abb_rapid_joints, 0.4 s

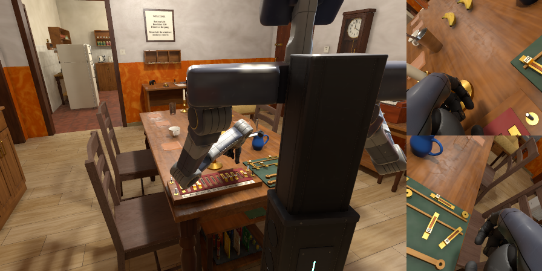R joints 72 51 -46 82 55 -83 -26, 498 -473 933, 0 0 -100, 99 15 0, 14, tips 17 27 107, 17 67 108, 6 44 74, -10 40 66, -21 40 59. L joints 23 32 -72 101 -2 -93 61, 467 50 840, -1 1 -100, -99 -17 1, 13, tips 17 -27 106, 17 -67 108, 6 -43 74, -10 -40 66, -21 -39 60. Torso joints 575. Base. Camera -535 271 1375, 93 -6 -36, -7 -100 -1
T_ROB_R: MoveAbsJ [72.2,50.7,-46.0,81.8,54.9,-82.8,-25.5], vmax, fine, tool0;
T_ROB_R: g_MoveTo 13.7;
T_ROB_R: Set_thumb [17.0,26.7,106.9];
T_ROB_R: Set_index [17.4,67.2,107.8];
T_ROB_R: Set_middle [6.4,43.7,74.2];
T_ROB_R: Set_ring [-9.8,40.0,66.0];
T_ROB_R: Set_little [-21.0,39.6,59.5];
T_ROB_L: MoveAbsJ [22.9,31.5,-72.3,101.1,-2.0,-92.6,60.9], vmax, fine, tool0;
T_ROB_L: g_MoveTo 13.4;
T_ROB_L: Set_thumb [17.4,-26.8,106.4];
T_ROB_L: Set_index [17.4,-67.3,108.2];
T_ROB_L: Set_middle [6.4,-43.2,73.8];
T_ROB_L: Set_ring [-10.0,-40.3,66.1];
T_ROB_L: Set_little [-21.1,-38.8,59.9];
Set_torso [575.1];
Set_base [0.0,0.0,0.0];

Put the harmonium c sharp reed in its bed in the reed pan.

T_ROB_R: MoveAbsJ [72.2,50.7,-46.0,82.0,55.0,-82.9,-25.5], vmax, fine, tool0;
T_ROB_R: g_MoveTo 13.2;
T_ROB_R: Set_thumb [16.9,26.8,106.8];
T_ROB_R: Set_index [17.4,67.3,107.8];
T_ROB_R: Set_middle [6.6,43.9,73.7];
T_ROB_R: Set_ring [-9.8,39.9,66.0];
T_ROB_R: Set_little [-20.7,39.6,59.5];
T_ROB_L: MoveAbsJ [-4.6,47.3,-60.2,72.9,3.8,-91.0,76.8], vmax, fine, tool0;
T_ROB_L: g_MoveTo 14.1;
T_ROB_L: Set_thumb [17.8,-26.1,106.1];
T_ROB_L: Set_middle [6.5,-43.5,73.3];
T_ROB_L: Set_ring [-10.0,-40.4,66.0];
T_ROB_L: Set_little [-20.8,-38.7,59.9];
